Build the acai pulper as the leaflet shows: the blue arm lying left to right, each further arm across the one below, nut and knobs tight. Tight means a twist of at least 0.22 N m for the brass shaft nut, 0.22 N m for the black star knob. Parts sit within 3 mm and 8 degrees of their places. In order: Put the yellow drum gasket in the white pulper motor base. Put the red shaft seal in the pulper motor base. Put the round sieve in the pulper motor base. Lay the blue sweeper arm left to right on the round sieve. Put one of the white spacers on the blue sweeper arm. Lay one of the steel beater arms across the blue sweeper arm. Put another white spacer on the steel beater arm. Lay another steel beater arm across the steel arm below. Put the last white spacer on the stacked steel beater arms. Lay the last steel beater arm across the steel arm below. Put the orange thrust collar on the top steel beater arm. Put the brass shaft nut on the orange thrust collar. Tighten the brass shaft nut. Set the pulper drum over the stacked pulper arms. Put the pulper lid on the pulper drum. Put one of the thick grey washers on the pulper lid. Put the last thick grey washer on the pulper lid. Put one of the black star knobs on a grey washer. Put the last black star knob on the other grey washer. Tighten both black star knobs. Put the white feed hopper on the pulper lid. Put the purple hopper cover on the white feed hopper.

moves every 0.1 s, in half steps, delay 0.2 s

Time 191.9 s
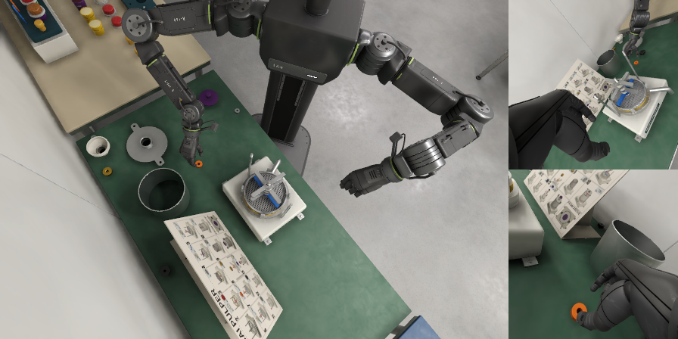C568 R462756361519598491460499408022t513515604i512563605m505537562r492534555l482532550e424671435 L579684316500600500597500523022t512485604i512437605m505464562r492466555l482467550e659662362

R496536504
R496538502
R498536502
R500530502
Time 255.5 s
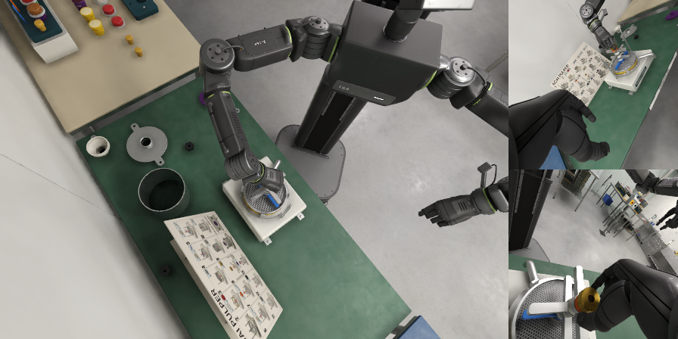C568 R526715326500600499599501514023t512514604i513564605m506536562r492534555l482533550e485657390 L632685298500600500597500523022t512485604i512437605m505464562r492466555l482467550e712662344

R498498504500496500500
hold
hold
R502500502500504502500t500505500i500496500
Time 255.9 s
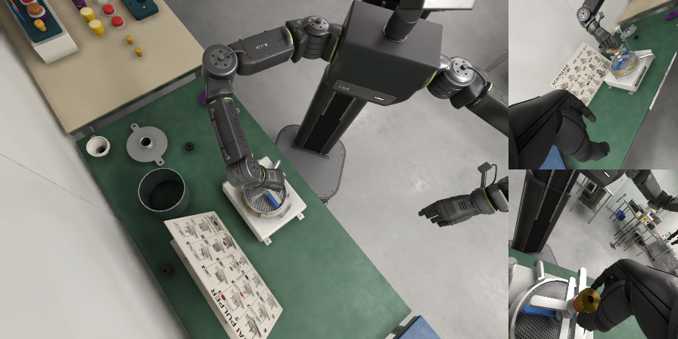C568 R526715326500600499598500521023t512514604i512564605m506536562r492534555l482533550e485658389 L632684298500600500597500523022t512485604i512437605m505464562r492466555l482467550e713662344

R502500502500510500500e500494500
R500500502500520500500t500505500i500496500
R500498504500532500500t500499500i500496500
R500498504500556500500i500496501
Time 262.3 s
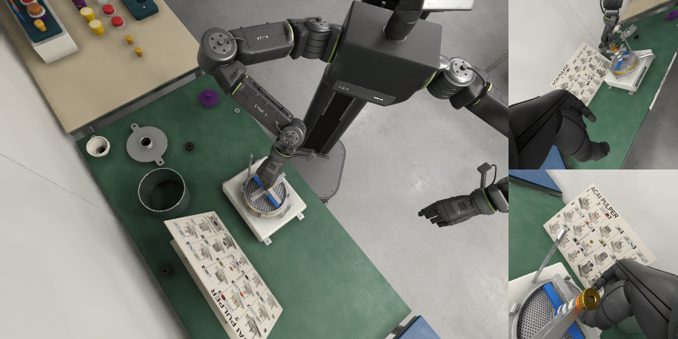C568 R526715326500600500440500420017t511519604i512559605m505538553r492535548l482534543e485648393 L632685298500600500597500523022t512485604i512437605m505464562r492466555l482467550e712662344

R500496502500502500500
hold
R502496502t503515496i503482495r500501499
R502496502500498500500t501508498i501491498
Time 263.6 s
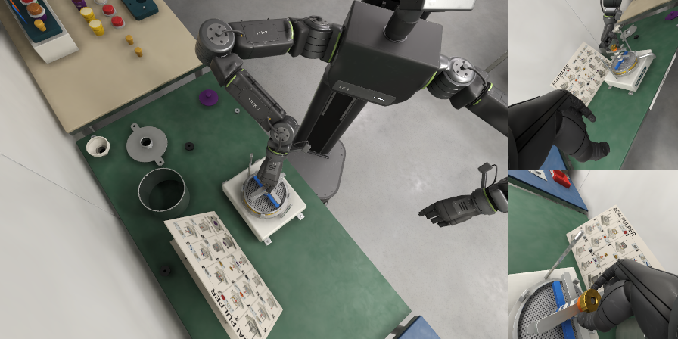C568 R527715326499600501478501402023t511515604i512564606m505538553r492535548l482535542e481648401 L633685298500600500597500523022t512485604i512437605m505464562r492466555l482467550e712662344

R498496498498382498500m500499506l500499503
R498496496498384496500m500500504r500500503
R498496498498384496500m500501503l501500501
R502496500500382496500r500500502l501500501
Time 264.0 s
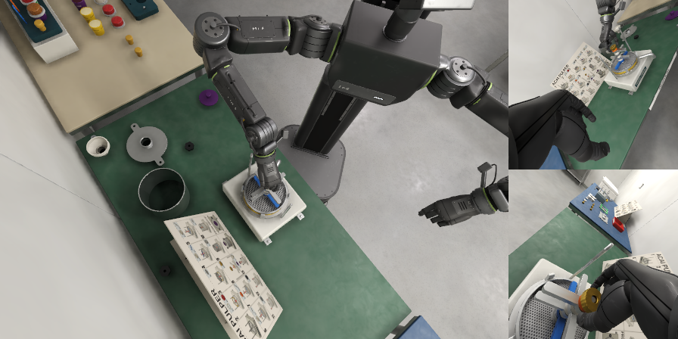C568 R526715327498600501553502415023t512514604i513564606m505536560r492534553l482533547e479651408 L632684298500600500597500523022t512485604i512437605m505464562r492466555l482467550e712662344

R502496502500380496500
R504496502500380496500l500500501e527516419
R504496502500406496500l500500501
R504496502500444498500l500500501
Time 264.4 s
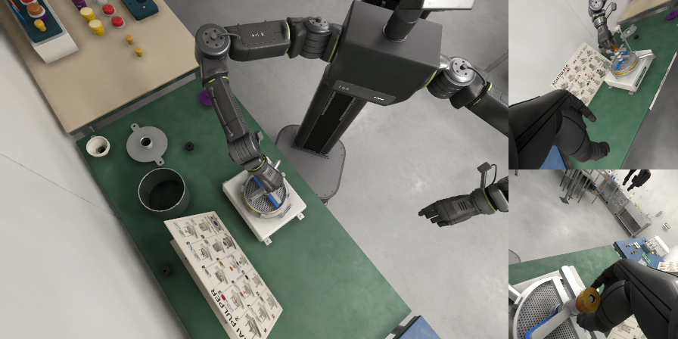C568 R526715326498600500595502469024t512514604i513564606m505537562r492534555l482533548e482656398 L632684298500600500597500523022t512485604i512437605m505464562r492466555l482467550e712662344

R502498502l500500501
Rl500500501
Rl500500501
hold
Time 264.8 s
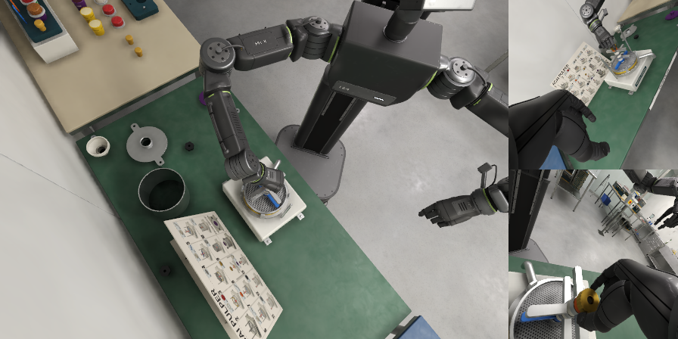C568 R526715326500600499600500501024t512514604i513564606m505537562r492534555l482533549e484656393 L632685298500600500597500523022t512485604i512437605m505464562r492466555l482467550e713662344

Rt501503500i500496500
R500500502500506500500t501505500i500495500
R500500502500514500500i500494500e499490506
R500498504500526500500t500499500i500494500
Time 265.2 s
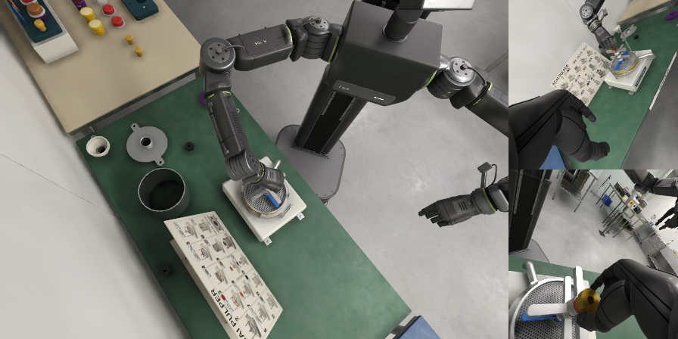C568 R526715326500600500600500502023t512515604i513564606m505537562r492534555l482533550e484656393 L632684298500600500597500523022t512485604i512437605m505464562r492466555l482467550e712662344

R500498504500542500500t500499500i500494500
R500500504500572500500t501507499i501493498
R498500502498600500500t502520496i503482494m500500498r500500498l500500498
R498500502498618500500t503531490i504472488m500500497e484470564
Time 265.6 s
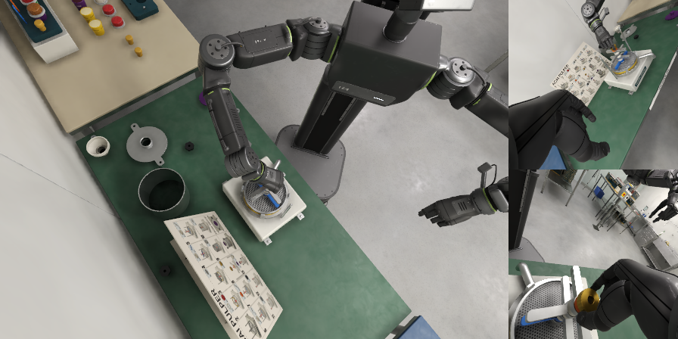C568 R526715326499600500599501484020t512515605i513558606m505537562r492534555l482533550e482654398 L633684298500600500597500523022t512485604i512437605m505464562r492466555l482467550e712663344

R498498502498624500500t504531489i504470487r500500497l501500498
R500498504498620498500i503469486m500500497l501501498e492480541
R502498504498616498500m500500497r500500498
R502498504496618498500i503470487r500500498l500500498
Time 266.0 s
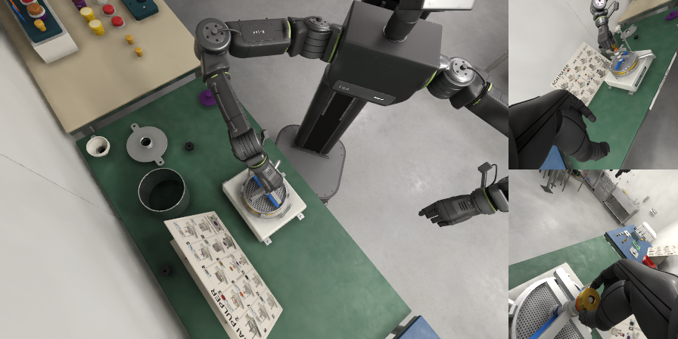C568 R526715326498600501567502425016t511519604i515558605m505537559r492534553l482533548e480649407 L633684298500600500597500523022t512485604i512437605m505464562r492466555l482467550e712662344

R500498502496624500500t507529490m500500497r500500498l500500498
R500496502494628501500
R500496500494626501500t508528490m500500498r500500498l500500498
R502496502494596503500e522494432
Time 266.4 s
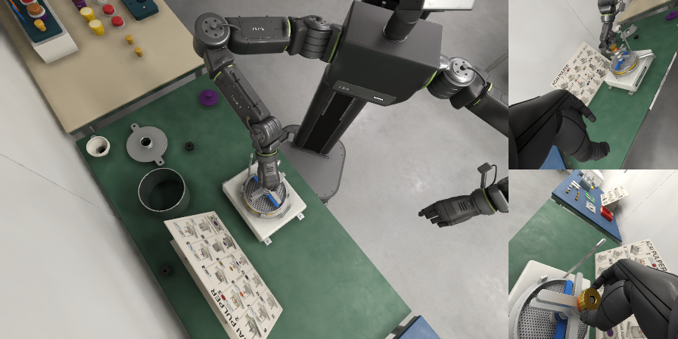C568 R526715326500600502512502401016t510520604i513559605m505537556r492534551l482534546e479650407 L632685298500600500597500523022t512485604i512437605m505464562r492466555l482467550e712662344

R502496502496554502500m500501498r500501498l500501498
hold
hold
hold
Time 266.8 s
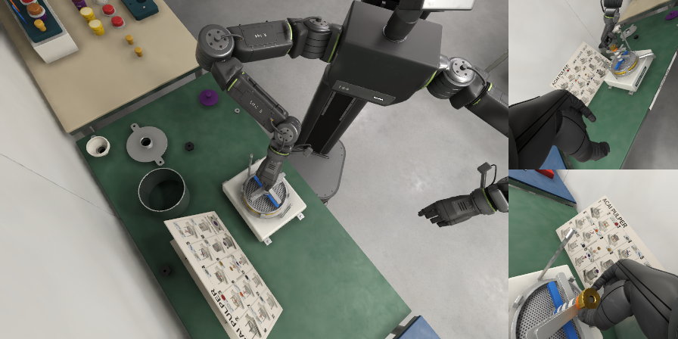C568 R526715326500600499455499411016t513519604i512558605m505537554r492534549l482534544e482650398 L632684298500600500597500523022t512485604i512437605m505464562r492466555l482467550e712662344

R502496502500496500500t503525491i505473489r499501499
R502496502500492500500t501511498i502488497
R502496502500480500500t500499500i501500500r500499500
R502496502500464502500t500499500i500501500r501499501
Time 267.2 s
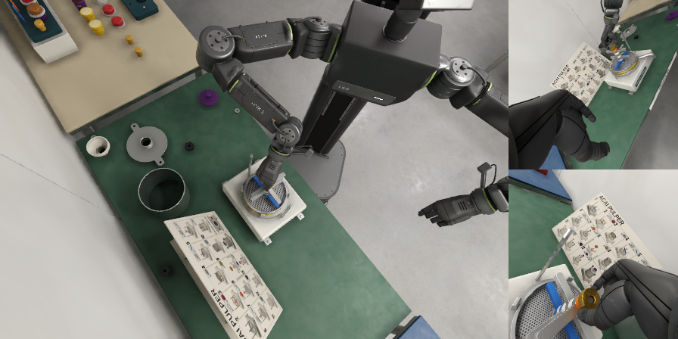C568 R526715326500600499454499411017t513519604i512558605m505538553r492535547l482535543e483650397 L632684298500600500597500523022t512485604i512437605m505464562r492466555l482467550e712662344

R502498502500438502500t500498500i500502500
R500500502502416500500t500498500i500502500e483502554
R498500504502402500500t500495500i500504500m500500501
R498498502500396498500t500496500i501504500m500499504r499500502l500499501e488508543
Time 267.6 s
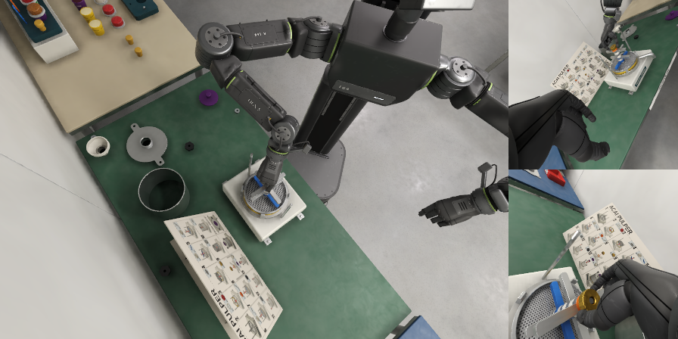C568 R526715326499600500471500404020t513517604i512561606m505538553r492534548l482535543e481650401 L633684298500600500597500523022t512485604i512437605m505464562r492466555l482467550e713662344

R498498502498394498500t500498500i501502500m500498506r499499505l500498504
R498498500498394498500t499501500m500499506
R498496498498394498500i500499500m500500505
R500496498498400498500m500501504r500500502l500500504
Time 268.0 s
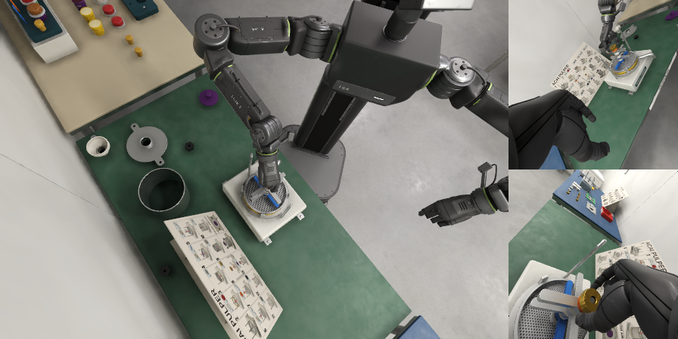C568 R526715327499600501537501407025t513513605i513565606m505536558r492534551l482533545e479652409 L632684298500600500597500523022t512485604i512437605m505464562r492466555l482467550e712662344

R504496500498428496500r500500502
Rm500500501
R502498502500486498500r500500502
hold
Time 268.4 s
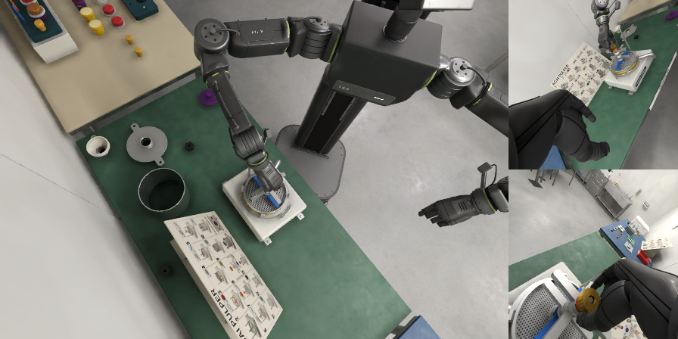C568 R526715326499600500577501436024t512514605i513564606m505537562r492533554l482533549e479654406 L632685298500600500597500523022t512485604i512437605m505464562r492466555l482467550e712662344

hold
hold
R500498502t500505500i500494500
hold
Rt501500500i500494500
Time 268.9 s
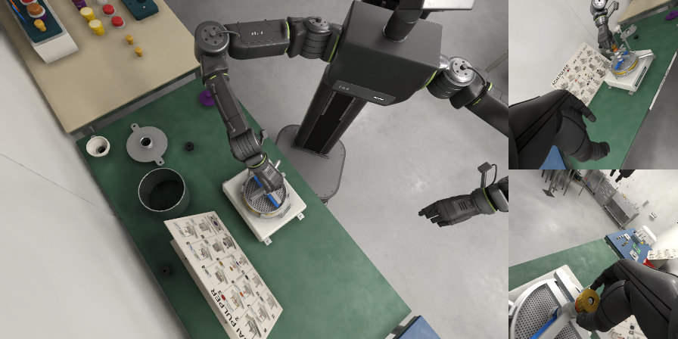C568 R526715326500600500580500441024t512514605i513564606m505537562r492533556l482533550e479655405 L632684298500600500597500523022t512485604i512437605m505464562r492466555l482467550e712662344

Rt500499500i500494500
Rt501514497i501486496m500500499r500500499
Rt503529491i504474490m500500497r500500497l501500498
Rt503526493i504477491
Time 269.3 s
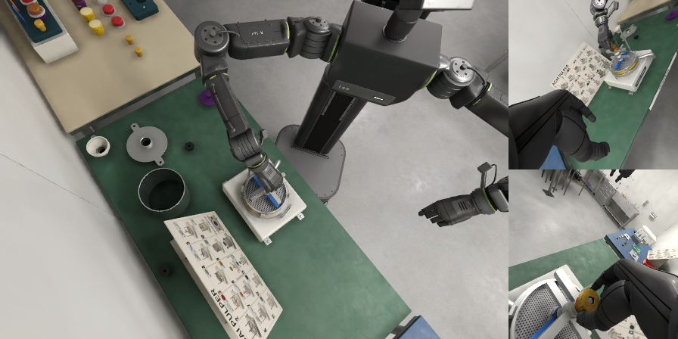C568 R526715326500600500580500441021t513515605i513559606m505536562r492533556l482533550e479655405 L632684298500600500597500523022t512485604i512437605m505464562r492466555l482467550e712662344

Rt502519496i502484495m500500497
Rt502520495i500482494m500500497r500500498l501500498
Rt503521494i501481493r500500498
Rt503522494i502480493m500500497r500500498l500500498
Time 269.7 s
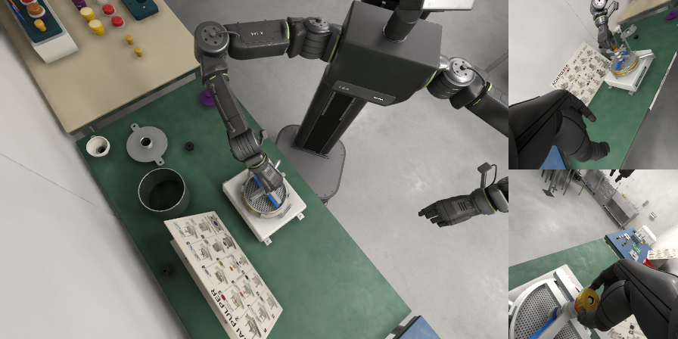C568 R526715326500600500580500441018t512517604i514557605m505537559r492533553l482533548e479655405 L632684298500600500597500523022t512485604i512437605m505464562r492466555l482467550e712662344

Rt503523494i503479493r500500498l500500498
R500498502500504500500t503523493i503479492m500500498r500500498
R500498502500508500500t503524493i504478492m500500498r500500498l500500498
R500498502498518500500t503525493r500501498
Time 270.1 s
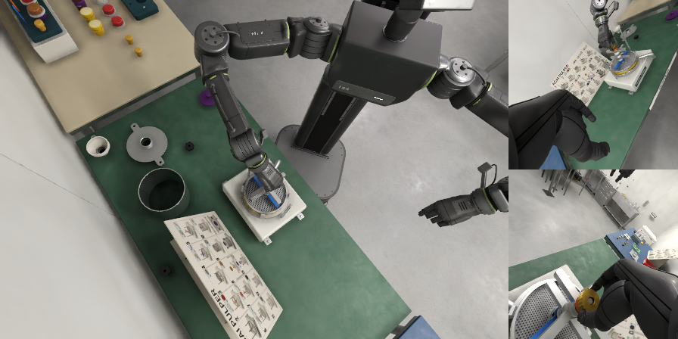C568 R526715326500600500580500441017t512517604i512557605m505537556r492533551l482533546e479655405 L632684298500600500597500523022t512485604i512437605m505464562r492466555l482467550e712662344

R500500502500530500500t503525492i504477491m500501498l500501499
R500500502500538500500t503526492i504476491l500501499
R500498504500542500500t503527491i504475490r500501499
R502498504498534500500l500501499e499486510
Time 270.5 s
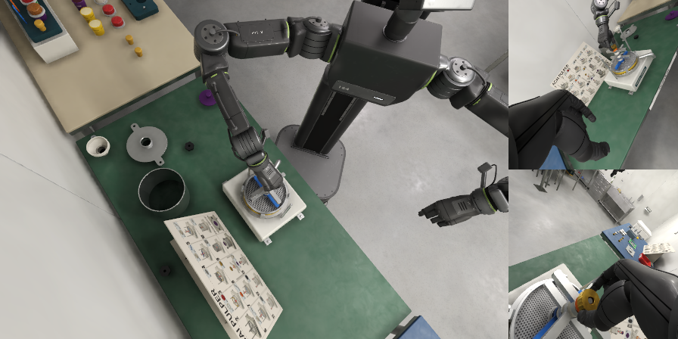C568 R526715326500600500573500431017t512517604i513557605m505537553r492534548l482534544e479654407 L632684298500600500597500523022t512485604i512437605m505464562r492466555l482467550e712662344

Rt505530489i499471486
R502498502500508500500t507532488i502469485r499501499
Rt507533487
Rt508534487i503469485
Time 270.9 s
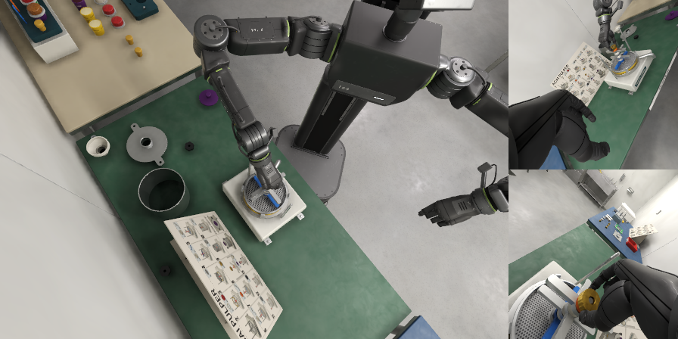C568 R526715326500600499560499420017t511518604i515557605m505538553r492535548l482535543e479652409 L632684298500600500597500523022t512485604i512437605m505464562r492466555l482467550e712662344

R500498502t507535486i504468484r500501500
R500498502500502500500t506536485i505467484
R500498502500506500500i505467483
R500498504500514500500t505537484
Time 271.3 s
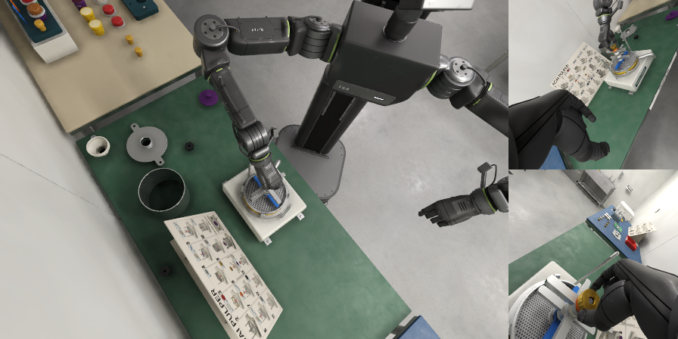C568 R526715326500600500559500419017t513518604i514557605m505538553r491535547l482535543e479652408 L632684298500600500597500523022t512485604i512437605m505464562r492466555l482467550e712662344

R500498504500524500500
R500500504500536502500
R500500504500554502500
R500498502498566500500
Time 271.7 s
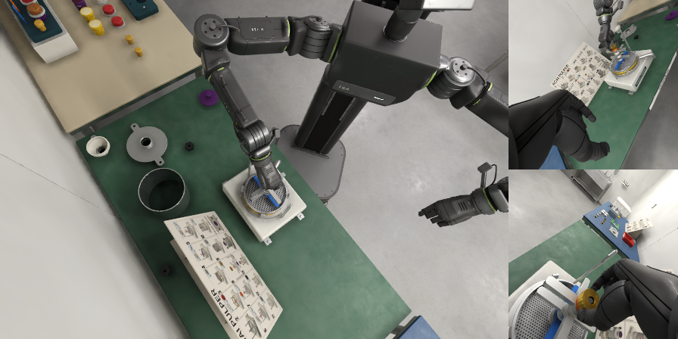C568 R526715326500600500553500415017t514518604i513557605m505538553r492536547l482535543e479652409 L632684298500600500597500523022t512485604i512437605m505464562r492466555l482467550e712662344

R500498502498554500500
hold
hold
hold
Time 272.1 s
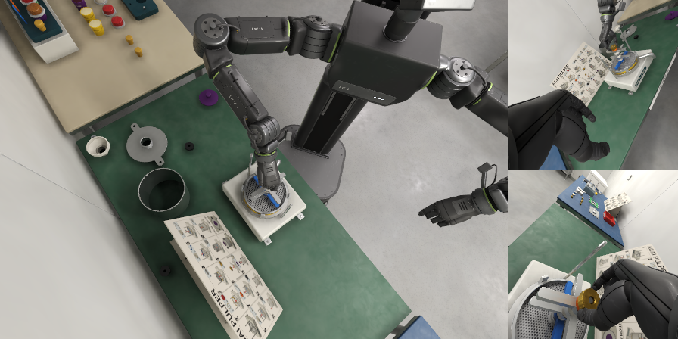C568 R526715326499600500524500403016t514519604i513557605m505538553r492536547l482535543e479651409 L632684298500600500597500523022t512485604i512437605m505464562r492466555l482467550e712662344

hold
hold
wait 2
R502496504
hold
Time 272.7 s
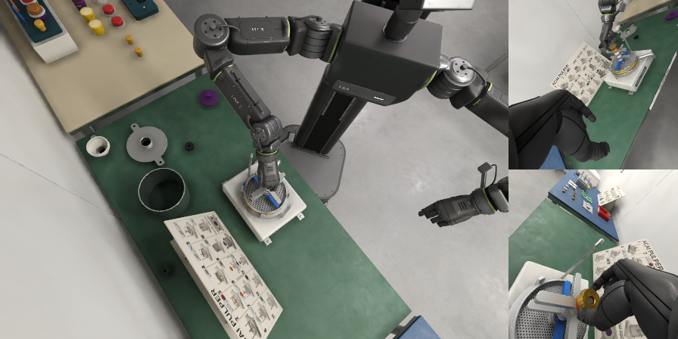C568 R526715326499600500519500402016t514519604i513557605m505538553r492536547l482535543e479651408 L632684298500600500597500523022t512485604i512437605m505464562r492466555l482467550e712662344

hold
R502498504500506500500
R502498504498514500500
R502498504500526500500e501494492
R500496502498536500500
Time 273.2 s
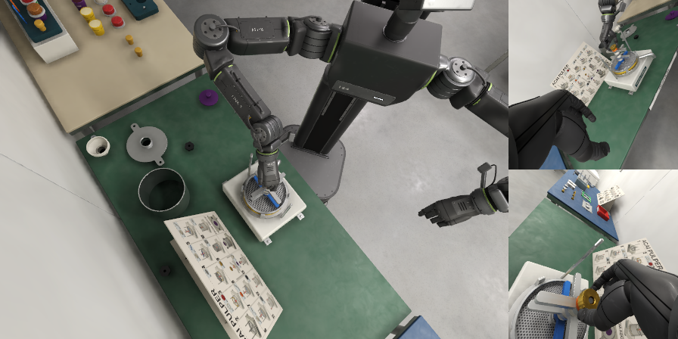C568 R526715326499600500518500402016t513519604i513558605m505538553r492536547l482535543e479652408 L632684298500600500597500523022t512485604i512437605m505464562r492466555l482467550e712662344

R500496502500554500500
R502496502498566500500t505535485i506465482
R502496502498554500500
hold
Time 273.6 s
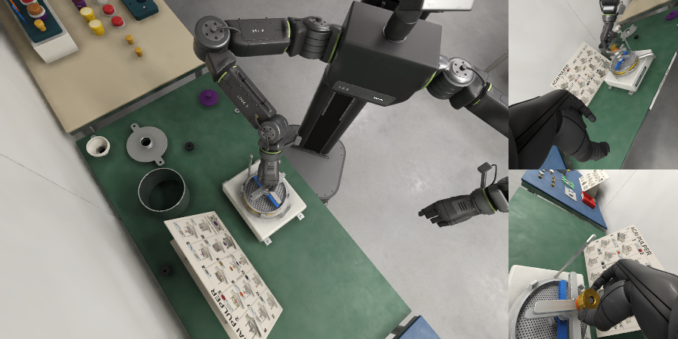C568 R526715326499600500494500400016t513519604i513558605m505538553r492536547l482535543e480651406 L632684298500600500597500523022t512485604i512437605m505464562r492466555l482467550e712663344

hold
hold
hold
R500496504500506500500
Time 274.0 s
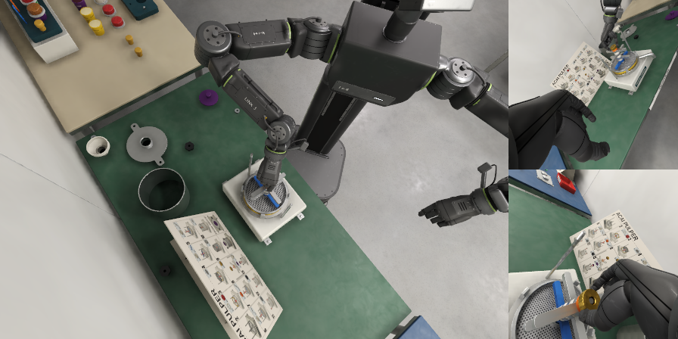C568 R526715326499600499476499403016t511519604i513558605m505538553r492536547l482535543e481651402 L632684298500600500597500523022t512485604i512437605m505464562r492466555l482467550e712663344

R500496504500514500500
R500498504500526500500e508492477
R500498504500538500500t508535485i506466483
R502496504500554500500e522486450
R502496504500562500500e529474441
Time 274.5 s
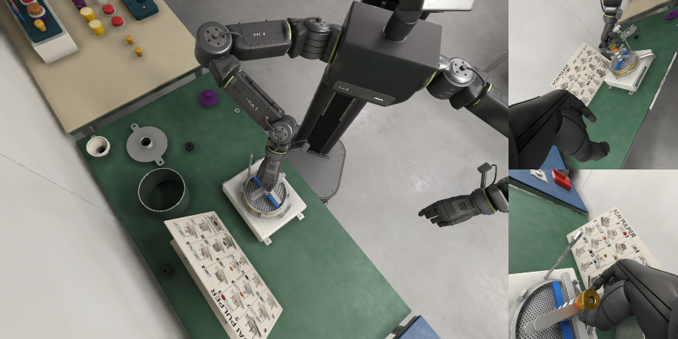C568 R526715326500600499467499406016t511519604i513558605m505538553r492536547l482535543e482650400 L632684298500600500597500523022t512485604i512437605m505464562r492466555l482467550e713662344

R502496504500550500500
hold
hold
Rt503533485i507465482
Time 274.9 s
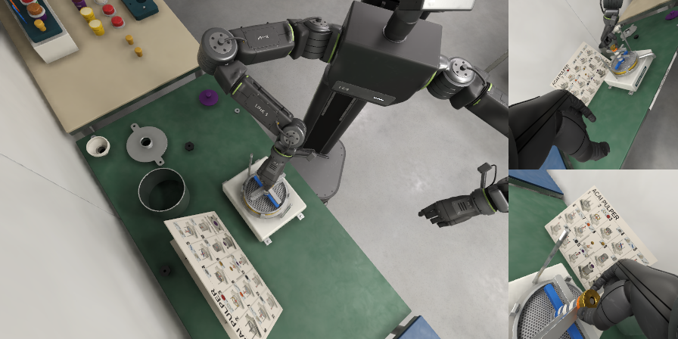C568 R526715326500600500442500418015t516520604i513558605m505538553r492536547l482535543e485648393 L632685298500600500597500523022t512485604i512437605m505464562r492466555l482467550e713662344

Ri506466483
hold
R500498504500500500500
Rt502532486i506465482
hold
